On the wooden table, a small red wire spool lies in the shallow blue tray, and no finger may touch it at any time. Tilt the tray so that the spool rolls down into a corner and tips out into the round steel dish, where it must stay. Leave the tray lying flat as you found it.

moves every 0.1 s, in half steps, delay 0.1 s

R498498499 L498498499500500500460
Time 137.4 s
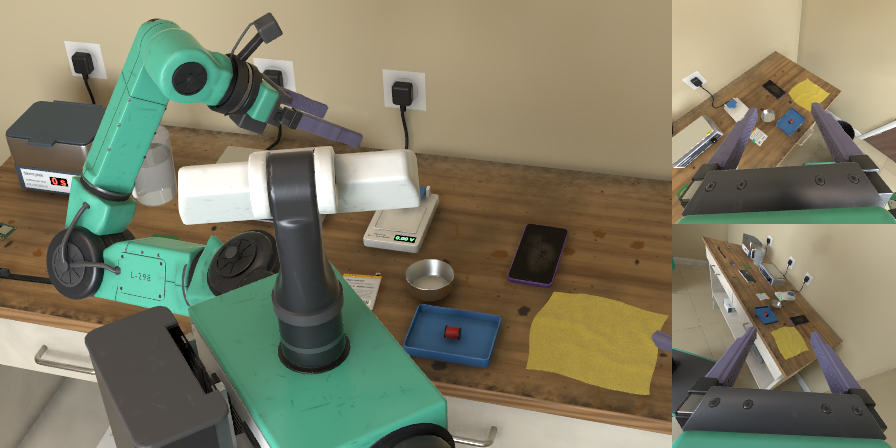C536 R585701477458539582578470554080e568720383 L494683552571561536548496412080e415708523

L503504502498498503460
L512512507497494510460
L527522514493488515471
L540534519489482522500
R499500497 L549544523489478526500
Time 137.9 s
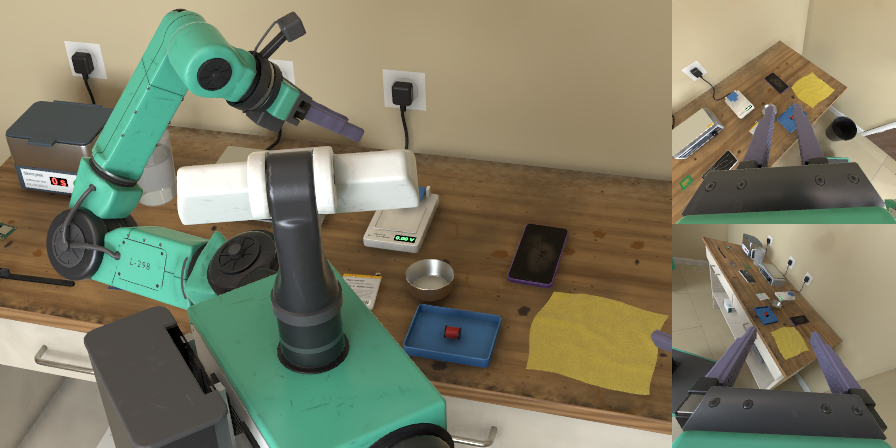C536 R585701477458539582578470554080e568720383 L498687555562569537554496416027e415704526

L554552523490476524500
L559560519491474523500
L561566516492474521500
L562572510494474517500
L562576502495476511500
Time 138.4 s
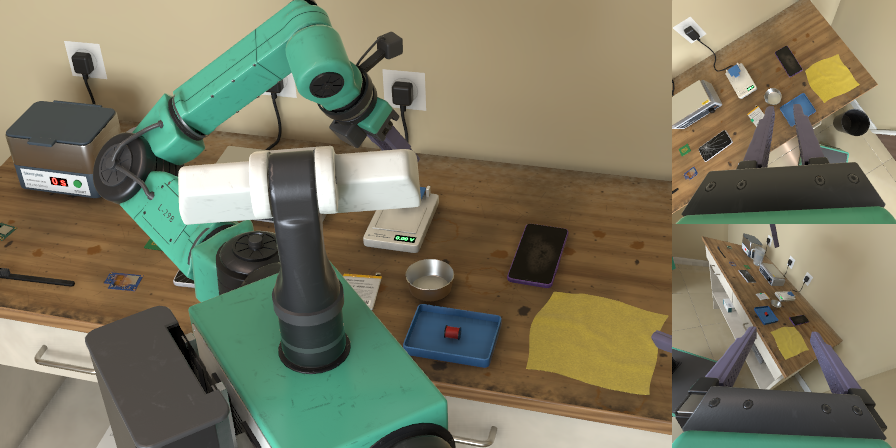C536 R585702477458539582579470554080e568720383 L515704561535584541572503431027e429690542

L557580495495476509500
L554582488494476506500
L549584481495478504500
L545586476495480501500
L540588473494480499500e553524513
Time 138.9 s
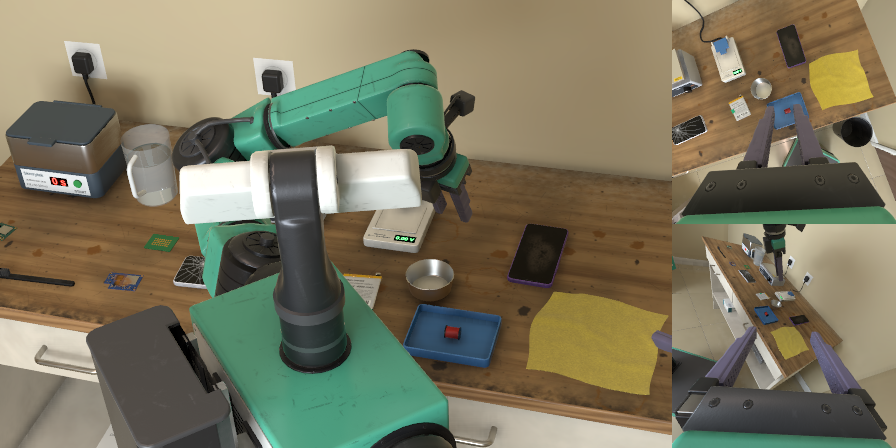C536 R585702477458539582579470554080e568720382 L530728558519589542585506448027e451695554

L535590470492480498500
L530592467492482498500
L524594465492482498500
L517588468493484496500
L510576476495488497500
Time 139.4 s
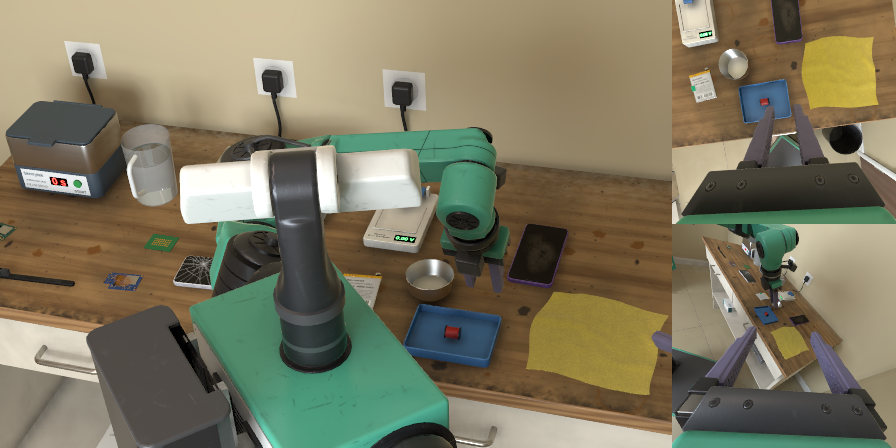C536 R585702477458539582579470554080e568720382 L539754550513591538594502465027e465704556

L502556485497494498500
L499538495498498499500
L498520499
L498506499
hold
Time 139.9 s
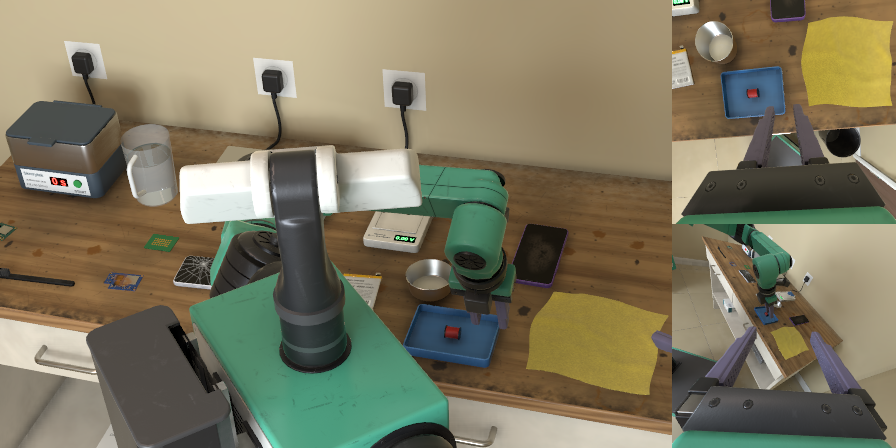C536 R585701477458539582578470554080e568720382 L540766547512592537595500469027e467708555

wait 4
L498496499
hold
hold
L497502501
L500516504
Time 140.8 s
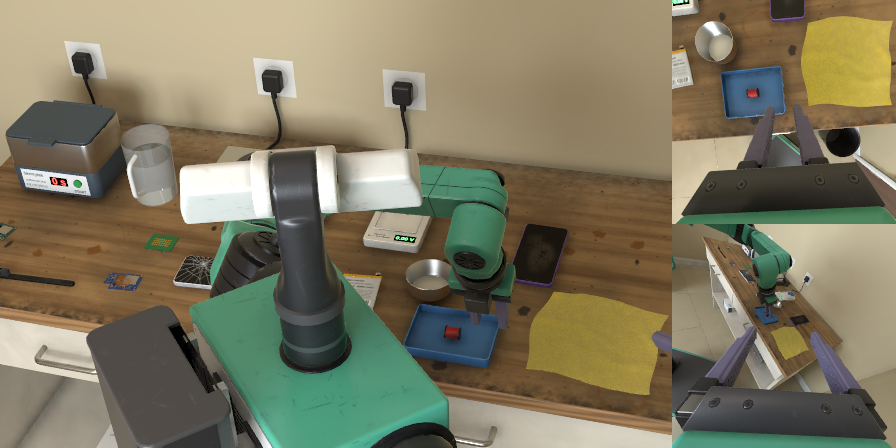C536 R585702477458539582578470554080e568720382 L540766547512592537595500469027e467708555

L501530510
L502544513
L502554513
L502552508
L500544504
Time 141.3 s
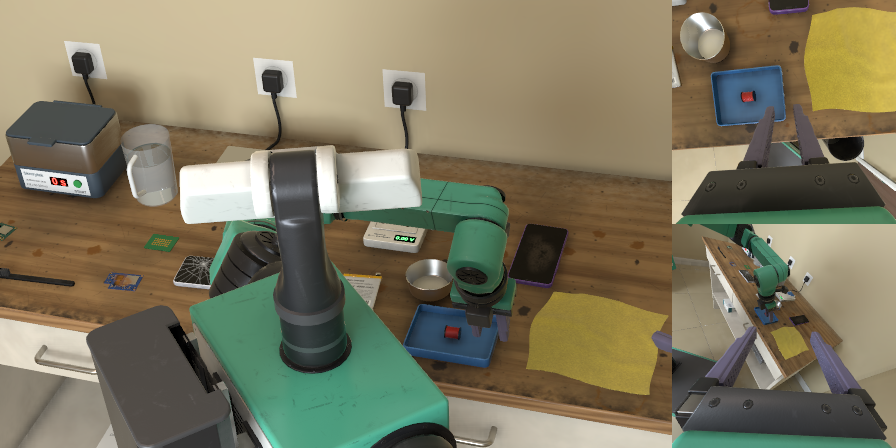C536 R585702477458539582578470554080e568720382 L541777550511592537595501469027e467712555

L501530503
L499518502
L497508501
hold
hold
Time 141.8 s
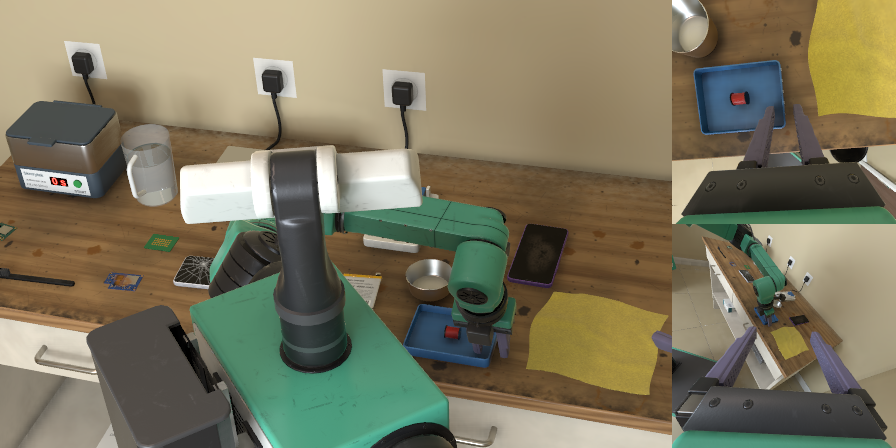C536 R585702477458539582578470554080e568720382 L541784551512592537595500469027e468713554

hold
L498500499500498500473
hold
hold
hold
L498488499498500499500
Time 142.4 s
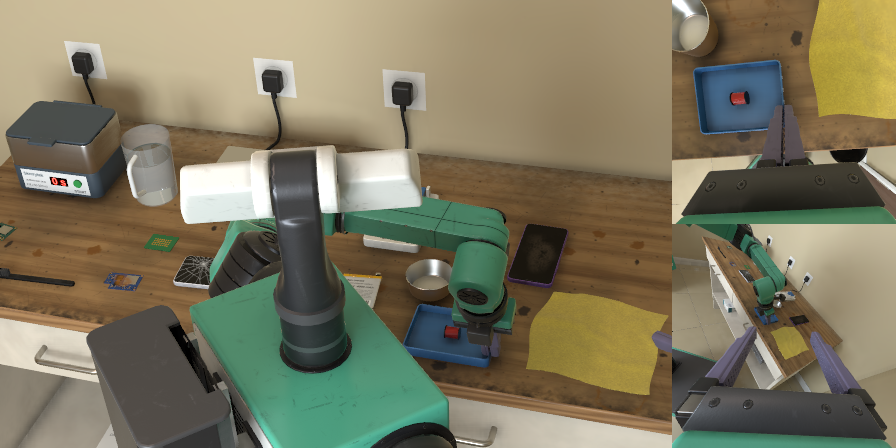C536 R585702477458539582578470554080e568720382 L541784551511592537595500470001e468713554

L500472500497500498500
L504456505491496495500
L510442511483490490500
L515436521478482486500
L517438529476478485500
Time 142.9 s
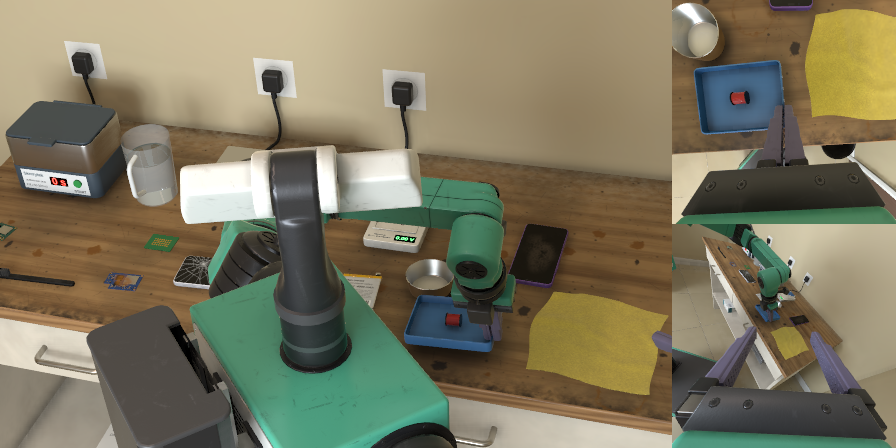C536 R585702477458539582578470554080e568720382 L542775552514594531596494474001e465710555

L519442535477478484500
L517446538478478482500
L513452541477476479500
L510456541477476479500
L508458545480478479500
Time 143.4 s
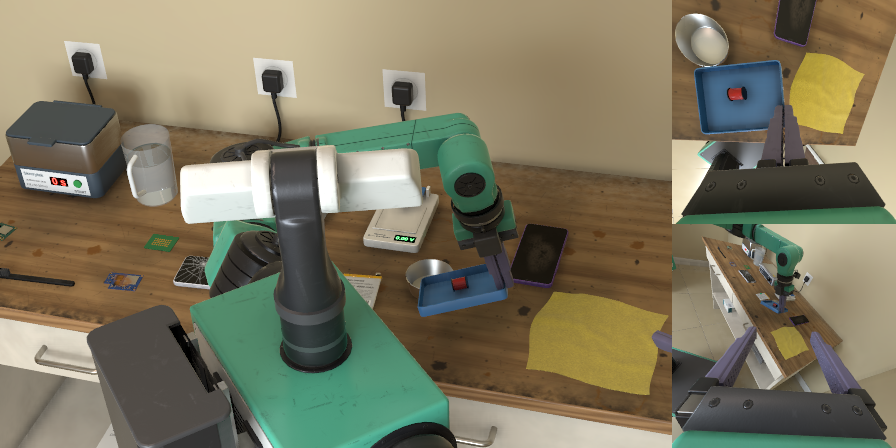C536 R585702477458539582578470554080e568720382 L547760562525596513597475499001e460705555

L504462547481480477500
L501464548481480477500
L500466547481478477500
L495470546482478475500
L492472547485478475500
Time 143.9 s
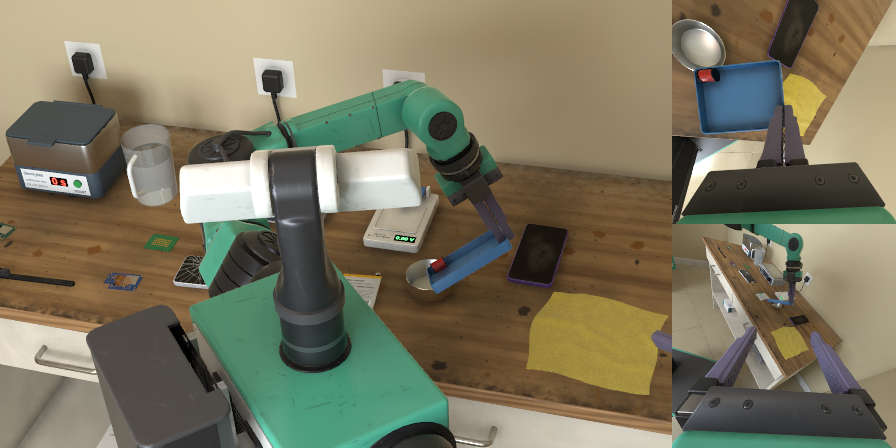C536 R585702477458539582578470554080e568720382 L549750576543590502587458525001e453701554

L489476545486480473500
L486480543486480473500
L481482542487478471500
L477484538489480472500
L473486533490480470500e464478483
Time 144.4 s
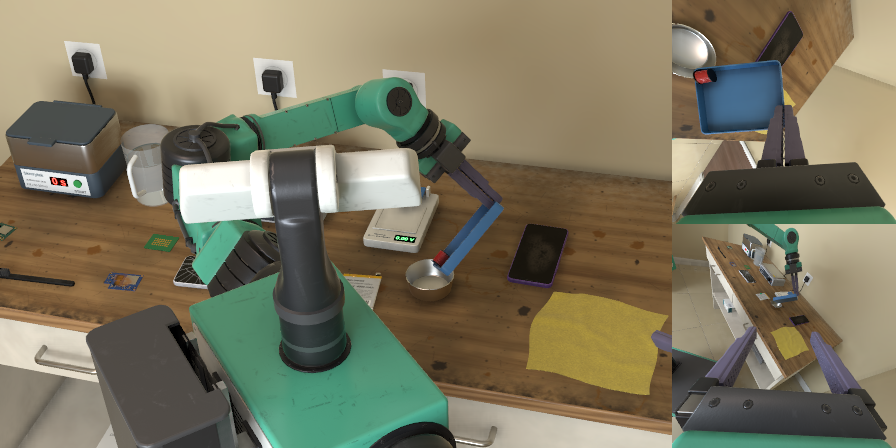C536 R585702477458539582578470554080e568720382 L546744589565576501566443548001e444695551

L471490529490480470500
L472494523492480474500
L476498516495484478500
L483500508497490486500
L493498500499496495500
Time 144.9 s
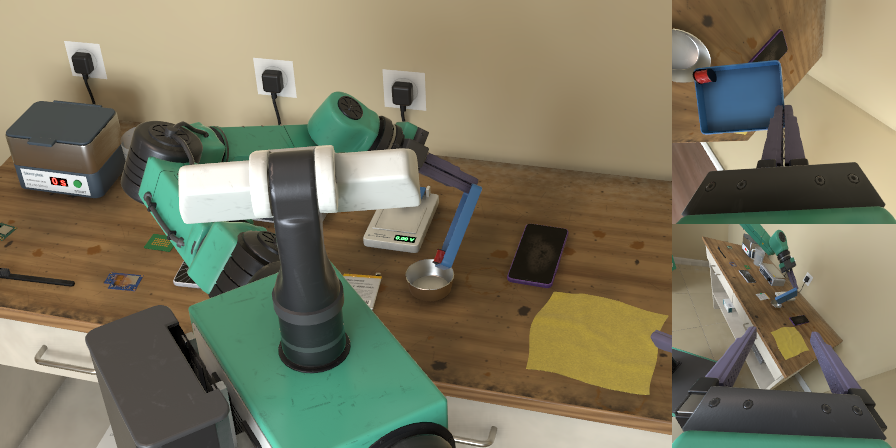C536 R585701477458539582578470554080e568720382 L538742597581558508541434563001e435690546

L499498497
hold
hold
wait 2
L499496495
hold
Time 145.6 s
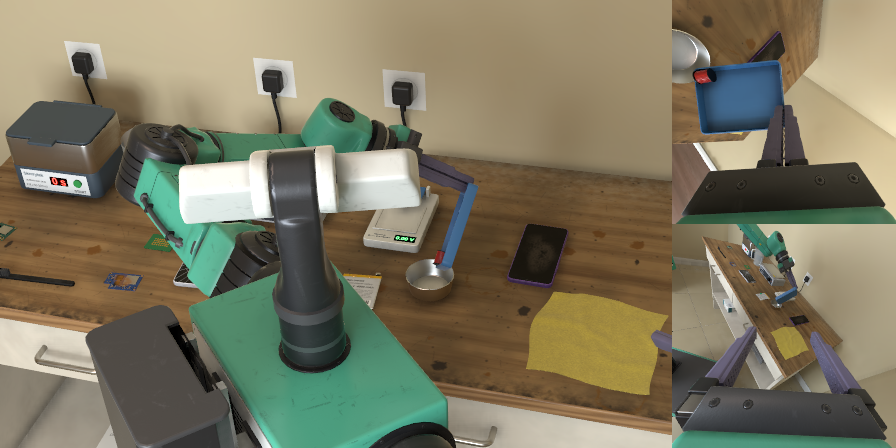C536 R585701477458539582578470554080e568720382 L538742597582556509538433564001e434690546

hold
L499498497
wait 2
L489498498498500492500
L480498502496500484500
L471498506496500476500
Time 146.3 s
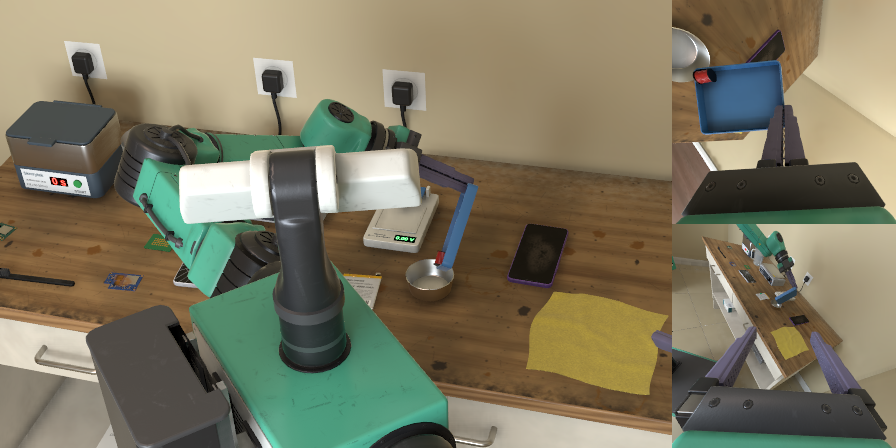C536 R585702477458539582578470554080e568720382 L537742597584554509537433564001e433690545

L466502505494500471500
L465504504493500470500
L464502506494500471500
L465500507494500471500
L465498507494500471500
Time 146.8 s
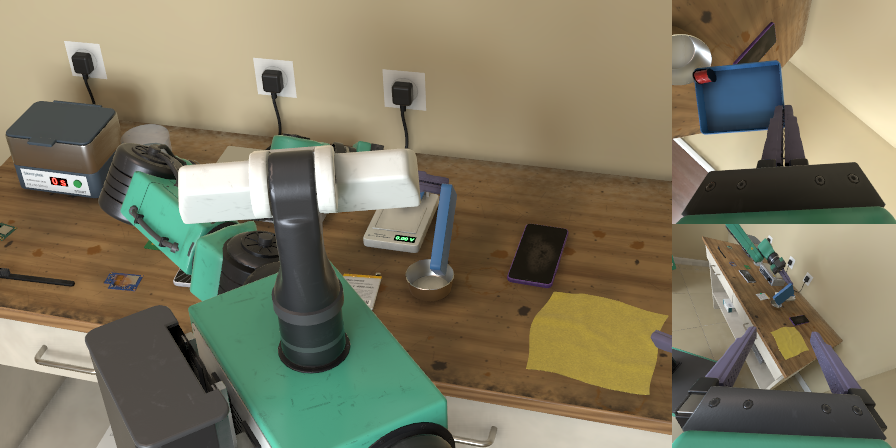C536 R585701477458539582578470554080e568720382 L528743599595531506519430568001e429695542

L466498505494500471500
L467500504493500473500
L475500503495500481500
L485500502497500489500
L494500499499498495500
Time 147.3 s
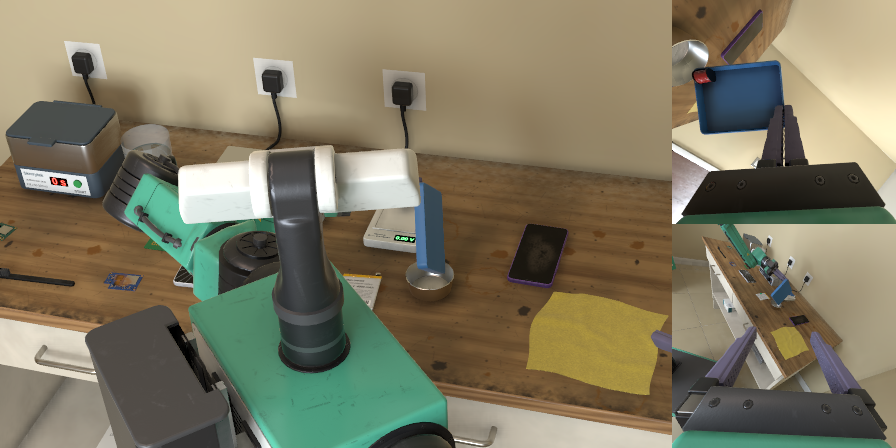C536 R585701477458539582578470554080e568720383 L519744601600507505501431572001e430698543

L498498496
hold
hold
hold
L501498498
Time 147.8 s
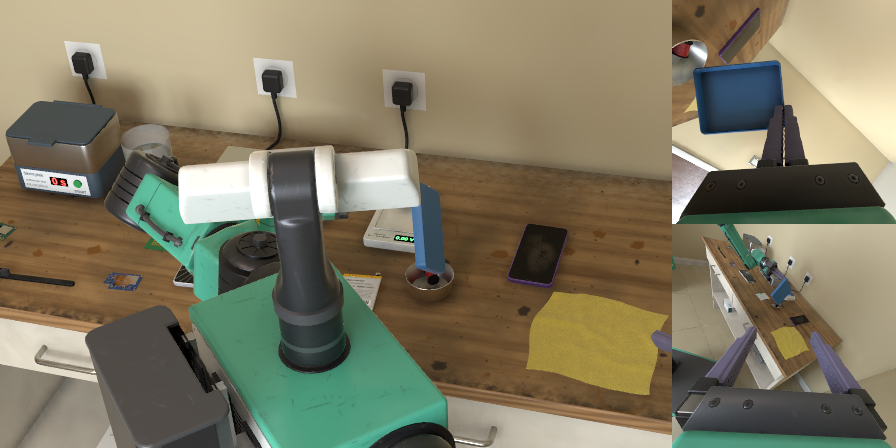C536 R585701477458539582578470554080e568720382 L518744601600505506499431573001e430699543

L510496495502502508500
L521496492504502516500
L532496489507500527500
L539494486507500535500
L541494487509500536500
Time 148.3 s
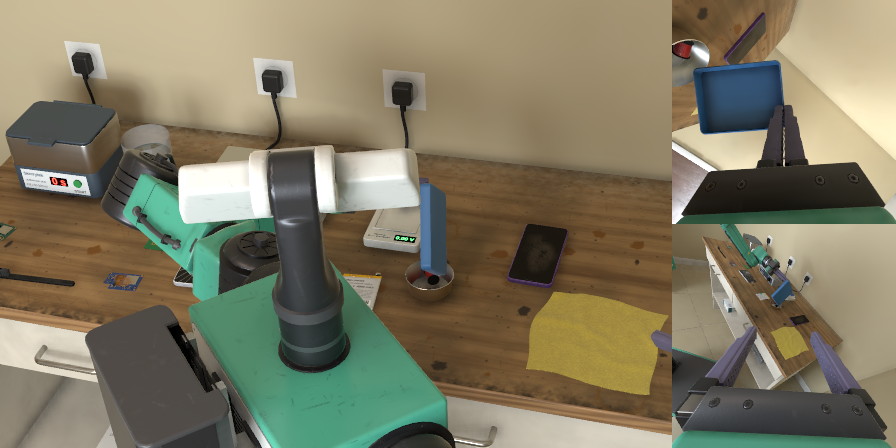C536 R585702477458539582578470554080e568720383 L523744600598517505508430571001e429697542

L542494488509500536500
L542492488509500536500
L543492487509502536500
L541492483509506536500
L539496479510510534500
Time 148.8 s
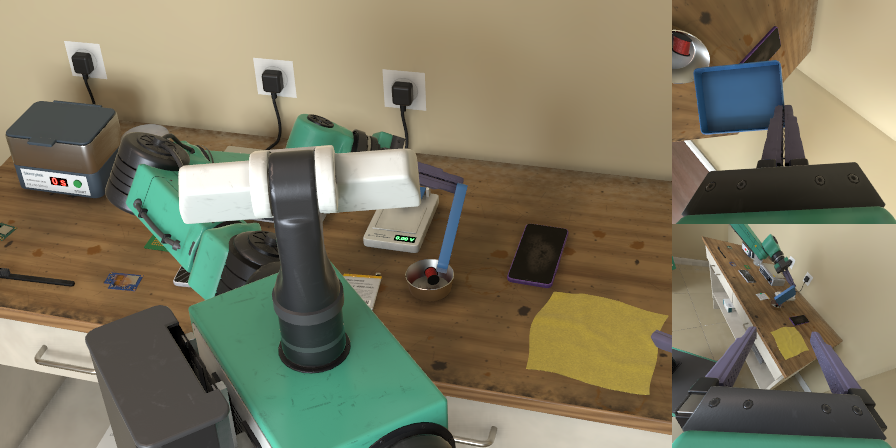C536 R585702477458539582578470554080e568720383 L535742597587549508533431565001e432691544

L533500473509516531500
L529502468509520531500
L524504465510520530500
L519508460513520529500
L517512457513522529500
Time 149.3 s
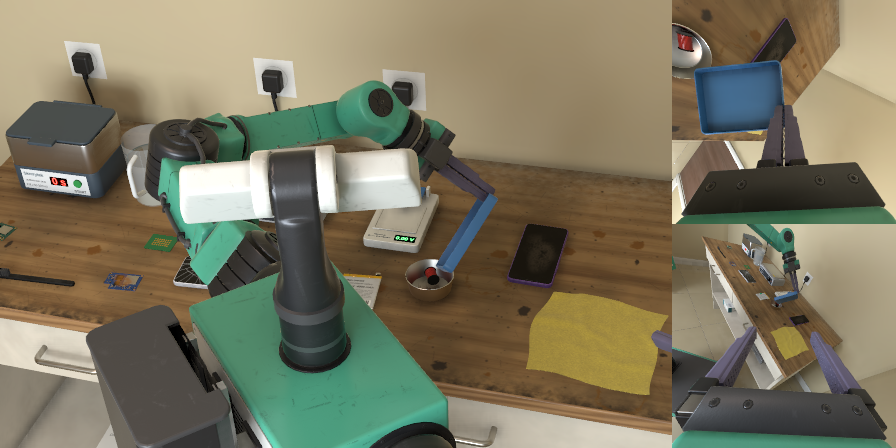C536 R585702477458539582579470554080e568720382 L545743590569572502561440552001e442693550

L514516454513522529500
L509518451516520528500
L508522449517520527500
L503526448518522525500
L499528448519522526500
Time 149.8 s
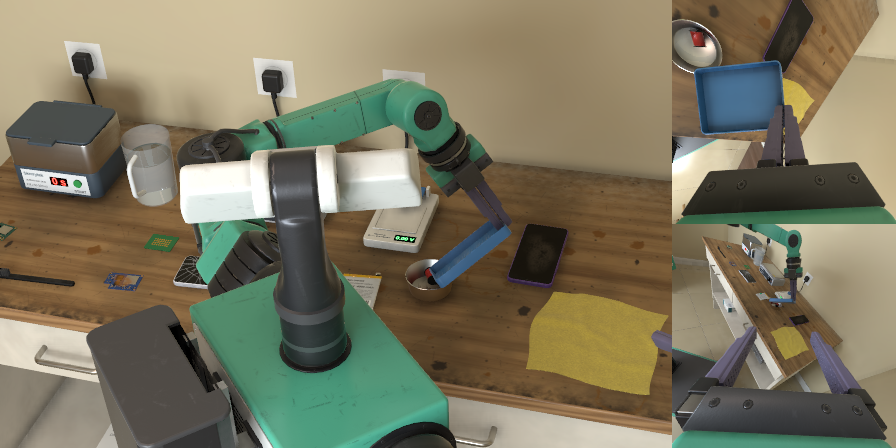C536 R585702477458539582578470554080e568720382 L549749578547588501584454530001e452701554

L496530449519522526500e529512506
L493534449520522524500
L490536452520524521500
L487540452521524520500
L483544455523522521500
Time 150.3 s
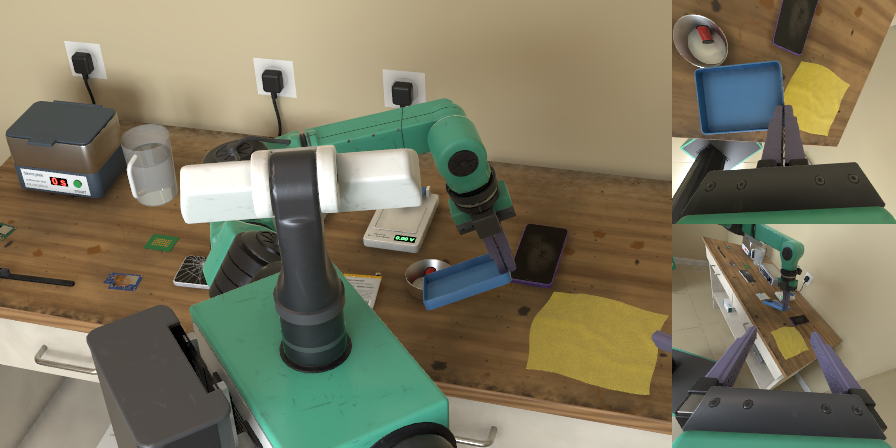C536 R585702477458539582578470554080e568720382 L547759563526596513596474500001e460705555

L481548458524522519500
L479552461522524518500
L479556466523524516500
L482558472522520514500
L485554482519514511500
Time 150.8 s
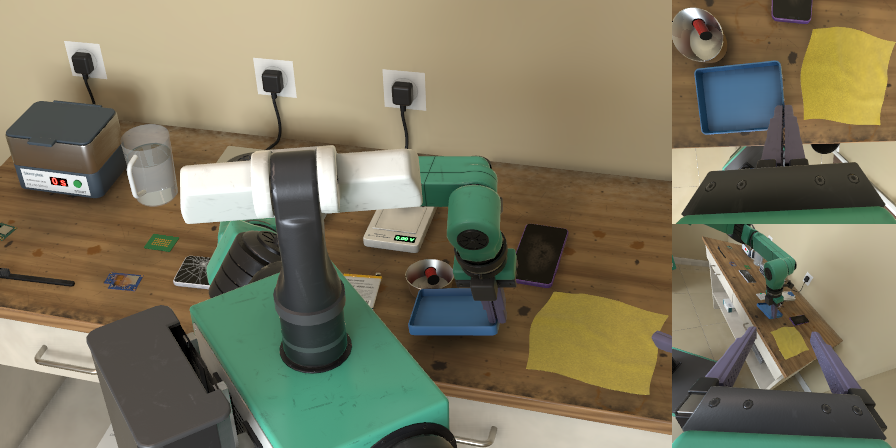C536 R585702477458539582578470554080e568720382 L543773553515595528597491476001e464709555

L490546489514506508500
L496532495
L498516499502500501500
hold
hold
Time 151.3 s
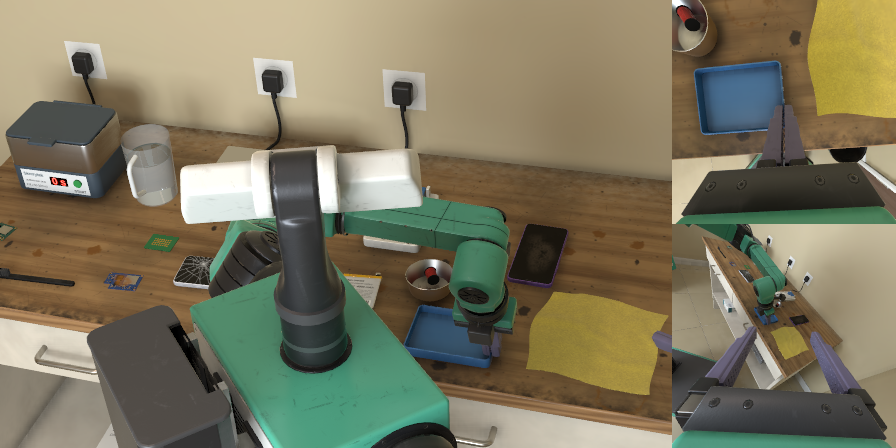C536 R585702477458539582578470554080e568720382 L541784551511592537595500469001e468714554

hold
hold
L497500501
hold
L497500501
hold
hold
L498500499500500500539
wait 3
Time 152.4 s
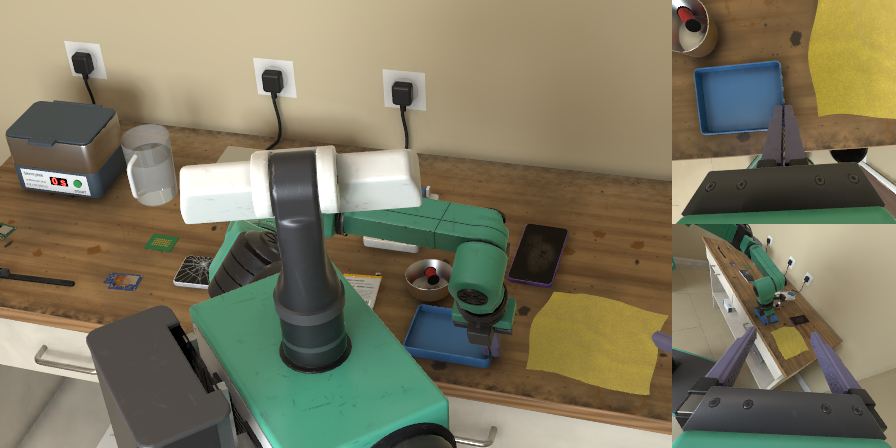C536 R585702477458539582578470554080e568720382 L541784551512592537595500469006e467714554

hold
hold
L498488499
L498470499
L498446496
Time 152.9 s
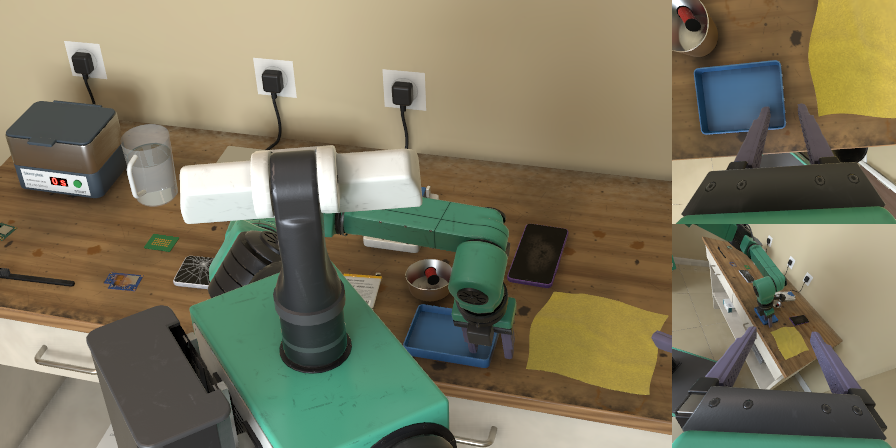C536 R585702477458539582578470554080e568720382 L541783551512592537595500469040e467714554

L495420492
L494404487
L492400483
L493410484
L495430485
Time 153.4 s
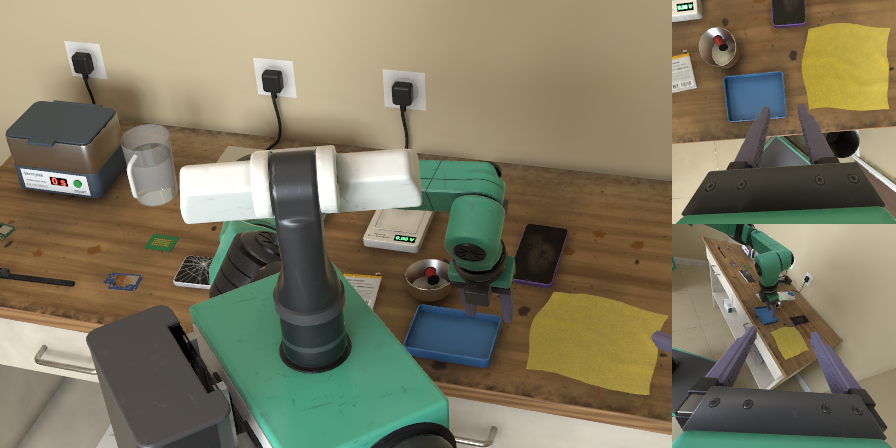C536 R585702477458539582578470554080e568720382 L540761549512592537595500469040e466708555

L496456488
hold
L498496499
hold
hold
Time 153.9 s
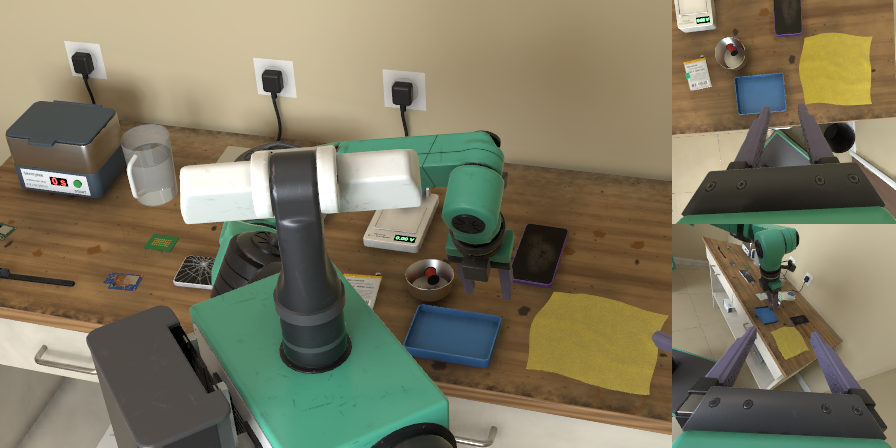C536 R585702477458539582578470554080e568720382 L539751546512592537595500469040e468706556

hold
hold
hold
hold
hold
